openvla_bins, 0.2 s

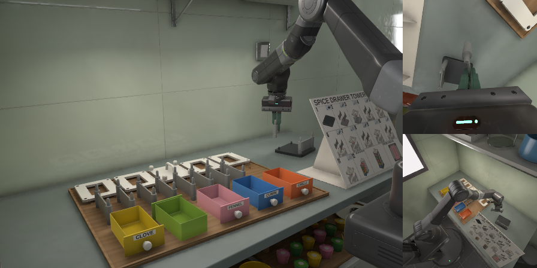R 300 -29 1285, 9 90 42, -95 -5 32, 3. Base. Camera 410, -3 -97 -24

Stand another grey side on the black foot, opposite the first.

146 126 155 129 156 135 1 128 128 128
